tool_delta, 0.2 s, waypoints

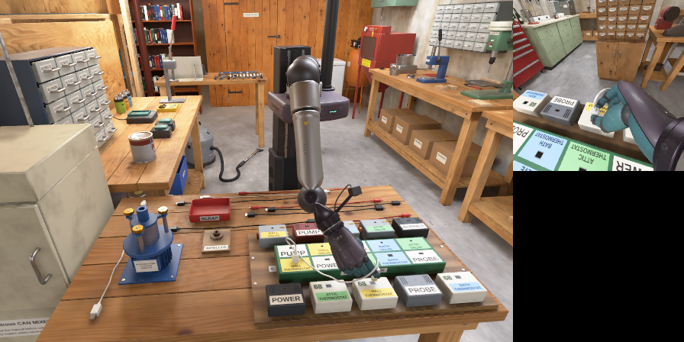R 288 575 569, 64 77 -1, 3 -5 -100, 2, tips 15 35 124, 17 59 125, 7 45 63, -10 43 56, -22 42 50. Base. Camera 670, -1 45 89, 100 1 0

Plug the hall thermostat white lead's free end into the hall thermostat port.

R495499506498499504499t502516495i502484494m500499501r500500500l500500500
